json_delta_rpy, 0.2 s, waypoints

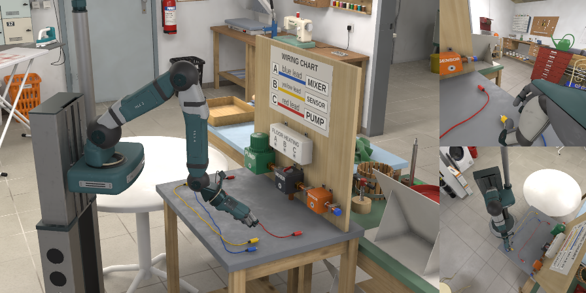R 543 26 892, 32 42 -85, 81 -58 1, 18, tips 16 23 106, 17 69 107, 6 44 73. Base. Camera 738 -1739 1857, -15 92 -36, 99 16 -1

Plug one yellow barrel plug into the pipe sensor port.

{"arm": {"position": {"x": 5.9, "y": -0.7, "z": -37.7}, "rotation": {"roll": 2.7, "pitch": -1.0, "yaw": -2.5}, "grip": 0.22, "thumb": {"thumb_x": -0.1, "thumb_y": -1.1, "thumb_z": 0.2}, "index": {"index_x": -0.6, "index_y": 2.9, "index_z": 0.7}, "middle": {"middle_x": 0.0, "middle_y": 0.1, "middle_z": 0.8}}}
